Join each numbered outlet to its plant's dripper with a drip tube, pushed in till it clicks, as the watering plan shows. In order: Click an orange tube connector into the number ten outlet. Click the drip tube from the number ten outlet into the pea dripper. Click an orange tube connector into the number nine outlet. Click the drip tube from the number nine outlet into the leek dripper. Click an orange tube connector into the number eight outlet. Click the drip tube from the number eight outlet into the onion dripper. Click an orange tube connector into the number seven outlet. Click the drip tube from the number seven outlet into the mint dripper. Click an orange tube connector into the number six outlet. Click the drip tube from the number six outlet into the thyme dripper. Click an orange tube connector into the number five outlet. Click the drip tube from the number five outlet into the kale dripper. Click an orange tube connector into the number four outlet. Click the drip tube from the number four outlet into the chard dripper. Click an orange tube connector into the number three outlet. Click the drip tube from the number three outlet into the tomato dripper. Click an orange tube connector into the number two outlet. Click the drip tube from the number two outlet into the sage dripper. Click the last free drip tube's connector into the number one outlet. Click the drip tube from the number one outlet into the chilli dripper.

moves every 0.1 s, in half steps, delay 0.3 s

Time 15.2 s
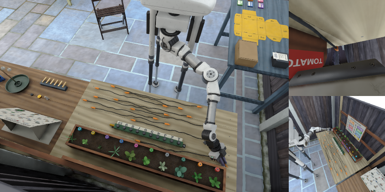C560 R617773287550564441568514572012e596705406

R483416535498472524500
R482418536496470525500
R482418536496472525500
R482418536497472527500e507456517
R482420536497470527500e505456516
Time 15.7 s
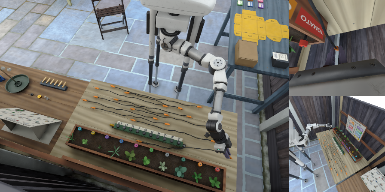C560 R614749295548570448552525582012e602690413

R482422536496470525500e503460515
R482422536496472525500e503464515
R482422536497472527500e502466516
R480424534497472527500e501468514
R479428533496472525500e499470513
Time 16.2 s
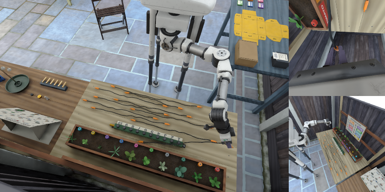C560 R609727305543579457521537590012e605679418

R480430534496472525500e501472514
R480432534497472527500e499476513
R480430534496472528500e499472516
R480434534496472525500
R480434534496472525500
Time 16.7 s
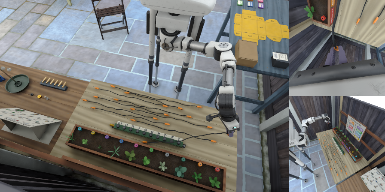C560 R603707315533587464487542590012e605671422

R479436533496472525500
R479438533496472525500
R478438534497472527500e499474516
R479438533497472527500e499474518
R479440533496472525500e499478516
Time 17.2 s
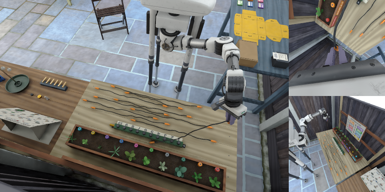C560 R597688324520592467454538580012e605664426

R478442531496472525500
R476442532496472525500e504498509
R479442533495472526500e506502508
R481444531496472528500
R479444533497472527500e503496510
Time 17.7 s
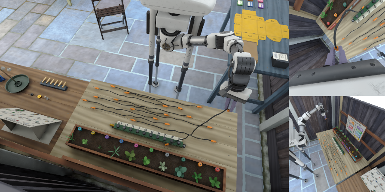C560 R591672333506594467427527563012e605658431

R478446531496474525500e504500505
R481450529497476522500e504502505
R487462522499482518500e502496506
R491474514499486513500
R495486506
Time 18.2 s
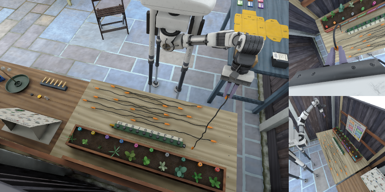C560 R585656342492592463409508540012e606658433

R498494501498498501500
R500500500
hold
hold
hold
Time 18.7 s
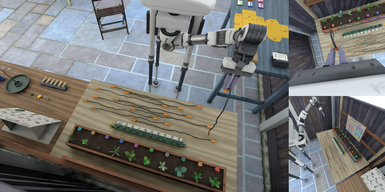C560 R583650346487591460405500530012e606657434

hold
hold
hold
hold
hold
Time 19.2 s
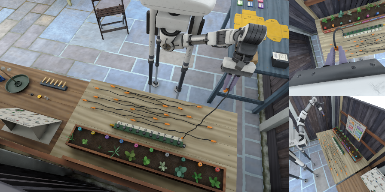C560 R583650346487591460405500530012e607657434

hold
hold
hold
hold
hold
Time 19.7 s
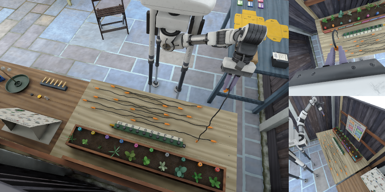C560 R583650346487591460405500530012e607657434

hold
hold
hold
hold
hold
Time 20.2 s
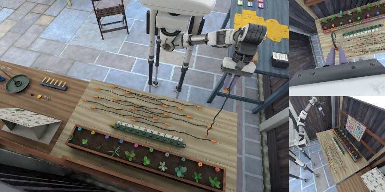C560 R583650346487591460405500530012e607657434

hold
hold
hold
hold
hold
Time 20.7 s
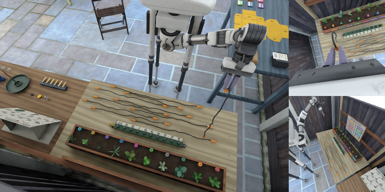C560 R583650346487591460405500530012e607657434

hold
hold
hold
hold
hold
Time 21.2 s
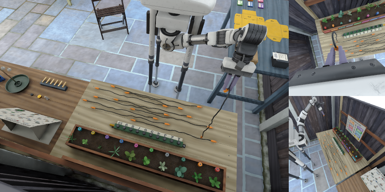C560 R583650346487591460405500530012e607657434

hold
hold
hold
hold
hold
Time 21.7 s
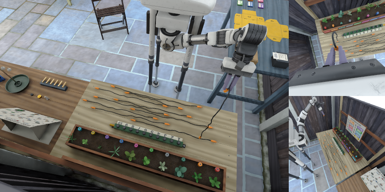C560 R583650346487591460405500530012e607657434

hold
hold
hold
hold
hold
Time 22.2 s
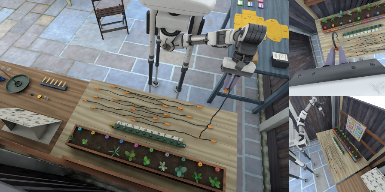C560 R583650346487591460405500530012e607657434

hold
hold
hold
hold
hold
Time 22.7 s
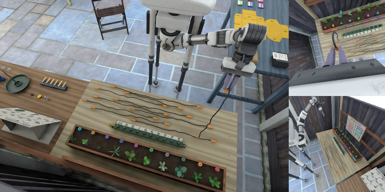C560 R583650346487591460405500530012e607657434

hold
hold
hold
hold
hold
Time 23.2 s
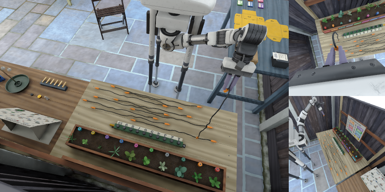C560 R583650346487591460405500530012e607657434

hold
hold
hold
hold
hold
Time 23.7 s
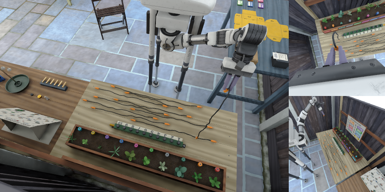C560 R583650346487591460405500530012e607657434

hold
hold
hold
hold
R499516516498500501500
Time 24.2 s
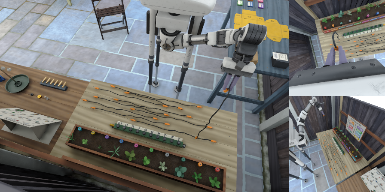C560 R583650346487591460405500530012e607657434

R502536533
R504552549497500502500
R502562560497500502500e549556561
R497570564497500502500e546558566
R487572564497502502500e538558562
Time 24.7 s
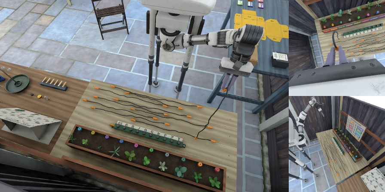C560 R583654349487590459405500530012e610660438

R473572557497502502500
R456570552497500502500
R439564542497500502500
R425558533496500501500e508528514
R413552524496502501500e502514499
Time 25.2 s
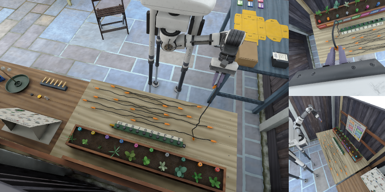C560 R581672365486588456405500530012e622677454

R407546516497502502500e496504481
R403542509497500502500e495500469
R402540508497500502500e490490463
R402542508497500502500e488488457
R404542508495500504500e484484455
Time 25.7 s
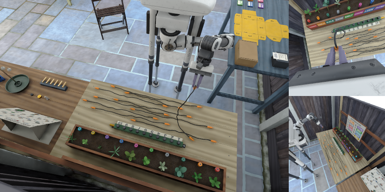C560 R560688373485586452405500530012e623684456

R405544505
R404546504496502501500
R404548501494502502500
R407548501e457476428
R408550500497500502500e450472425
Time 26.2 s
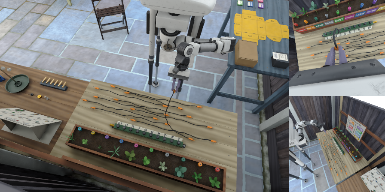C560 R534700375484584449405500530012e619680444

R407552499496500501500e442478418
R406552497494500502500e433486415
R408552493e424488417
R411554493497500502500e418498419
R411556493497500502500e413506422
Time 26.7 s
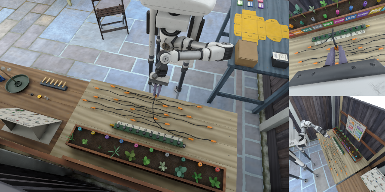C560 R508713375483582446405500530012e606673423

R410556492496502501500e410512427
R411556491496502501500e407520434
R413556489494500502500e405526441
R413556489e402530448
R412558488497500502500e405534455
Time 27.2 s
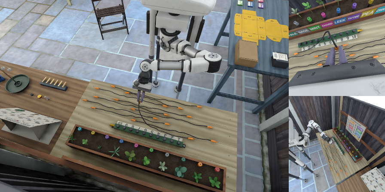C560 R483728373482580443405500530012e583673401

R417558484497500502500e410538465
R424556474496500501500e423540472
R434552461e439538481
R449550448498500501500e452536488
R463544440e470532492
